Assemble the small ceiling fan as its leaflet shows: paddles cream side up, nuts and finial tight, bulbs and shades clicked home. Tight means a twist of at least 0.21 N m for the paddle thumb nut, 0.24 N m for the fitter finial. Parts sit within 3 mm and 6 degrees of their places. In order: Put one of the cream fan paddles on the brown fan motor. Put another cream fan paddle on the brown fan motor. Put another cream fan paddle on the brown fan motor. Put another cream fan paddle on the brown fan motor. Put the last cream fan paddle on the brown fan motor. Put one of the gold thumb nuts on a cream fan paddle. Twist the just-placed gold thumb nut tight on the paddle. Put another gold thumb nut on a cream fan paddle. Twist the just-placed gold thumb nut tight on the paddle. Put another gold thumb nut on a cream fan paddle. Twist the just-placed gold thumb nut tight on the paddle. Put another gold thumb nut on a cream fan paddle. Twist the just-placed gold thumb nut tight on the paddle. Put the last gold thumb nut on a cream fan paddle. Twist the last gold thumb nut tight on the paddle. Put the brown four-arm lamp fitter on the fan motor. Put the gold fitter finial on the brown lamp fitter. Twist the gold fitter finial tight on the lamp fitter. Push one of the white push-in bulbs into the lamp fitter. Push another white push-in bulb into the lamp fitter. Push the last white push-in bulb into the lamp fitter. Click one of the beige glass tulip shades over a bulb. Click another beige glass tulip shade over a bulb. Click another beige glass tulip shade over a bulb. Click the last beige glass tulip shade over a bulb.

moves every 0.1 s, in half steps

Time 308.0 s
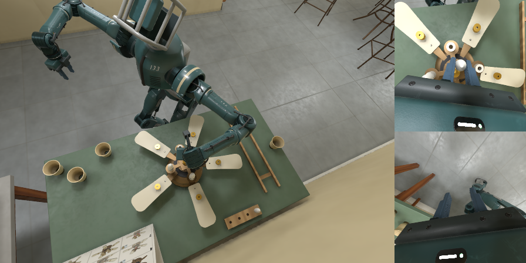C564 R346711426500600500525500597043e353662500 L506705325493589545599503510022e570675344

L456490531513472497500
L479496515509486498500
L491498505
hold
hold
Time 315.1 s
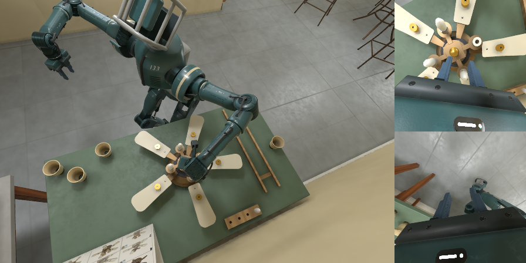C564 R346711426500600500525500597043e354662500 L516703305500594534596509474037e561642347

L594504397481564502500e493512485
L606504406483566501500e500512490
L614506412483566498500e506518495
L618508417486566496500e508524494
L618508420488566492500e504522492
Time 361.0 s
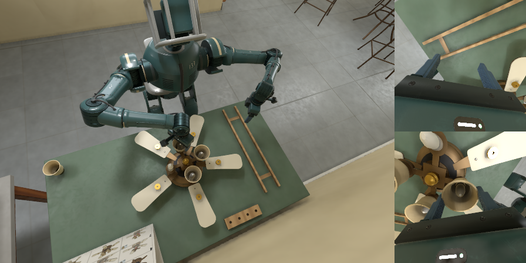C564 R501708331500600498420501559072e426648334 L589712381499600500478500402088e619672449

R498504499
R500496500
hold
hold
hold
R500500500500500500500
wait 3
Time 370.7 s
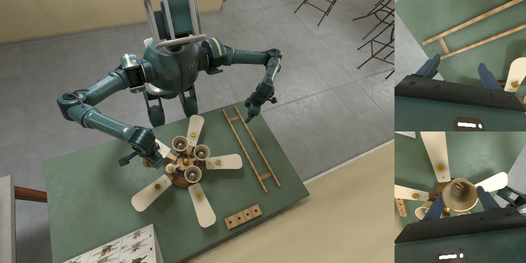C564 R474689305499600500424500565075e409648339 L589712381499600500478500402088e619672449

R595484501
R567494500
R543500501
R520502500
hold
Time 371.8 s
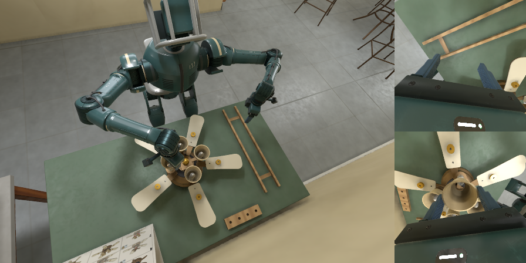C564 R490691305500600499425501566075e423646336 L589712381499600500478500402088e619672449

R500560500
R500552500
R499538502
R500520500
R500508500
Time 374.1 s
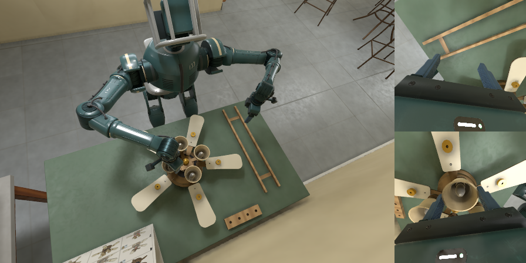C564 R490707305500600498425501566075e421653333 L589712381499600500478500402088e619672449

R500496500
R500494500
hold
hold
R500500500500500500500
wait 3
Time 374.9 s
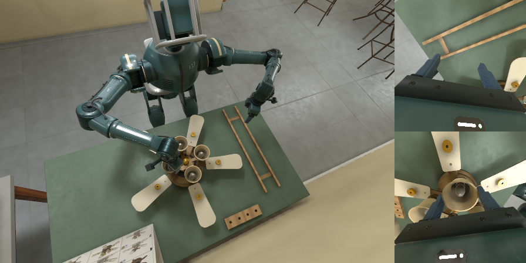C564 R490707305500600498425501566075e421653333 L589712381499600500478500402088e619672449

R500500500500500500513
hold
hold
hold
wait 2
R500494500
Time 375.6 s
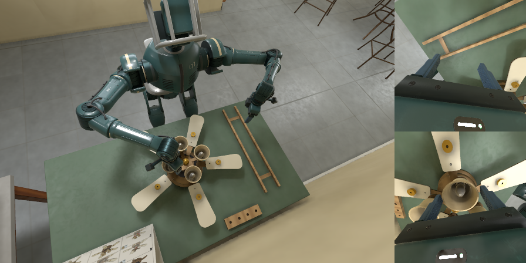C564 R490707305500600499425501566088e421653333 L589712381499600500478500402088e619672449

R500484500502498501500
R500474500
R497470501
R484464508
R464460518
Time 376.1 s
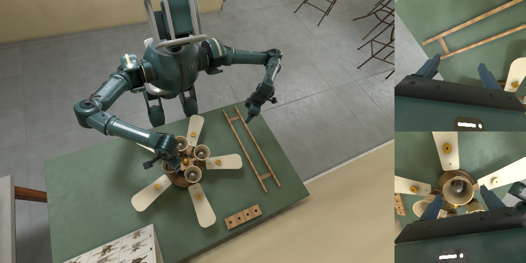C564 R488700306500600499424500565088e420650335 L589712381499600500478500402088e619672449

R434460533
R410462544500502500500
R399466549
R404470548500502500500
R426478536
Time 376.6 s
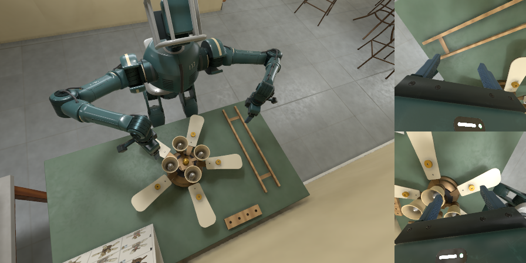C564 R466691318501600498425502566088e398650343 L589712381499600500478500402088e619672449

R453488524500500500500
R478496510
R492498503
hold
hold
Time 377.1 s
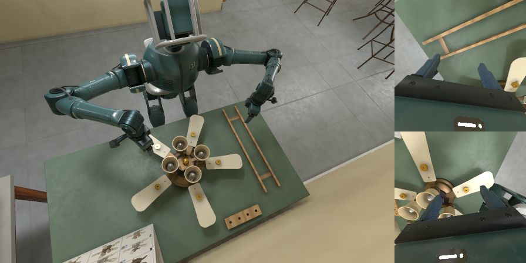C564 R461690320501600498425502566088e393652346 L589712381499600500478500402088e619672449

hold
hold
hold
hold
hold
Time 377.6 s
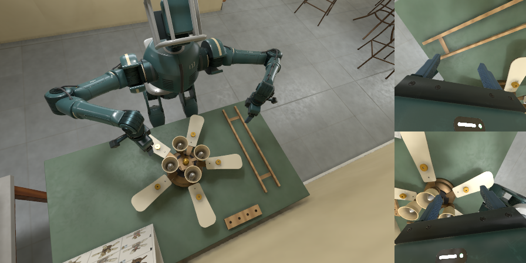C564 R461690320501600499425501566088e393652346 L589712381499600500478500402088e619672449

done
